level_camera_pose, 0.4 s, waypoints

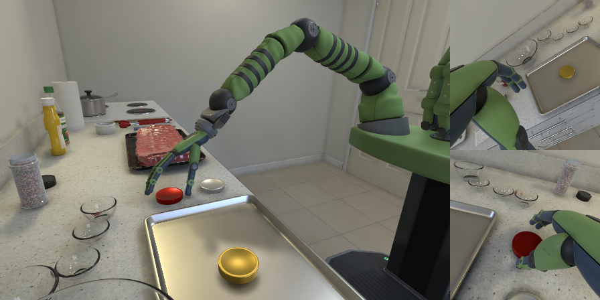R -87 314 590, 7 94 -33, -96 -3 -29, 81, tips 17 50 147, 26 142 130, 5 149 137. L 294 58 295, 0 100 0, 92 0 39, 118, tips 15 27 141, 23 -110 144, 6 -110 144. Camera 1243, 0 33 94, 100 -1 0
R478579397507594467404497471081t500500500i500500500m500500500 L573514324500600500592500539118t500500500i500500500m500500500

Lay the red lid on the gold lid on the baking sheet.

R478579398507594467404497471078t501502500m500498501
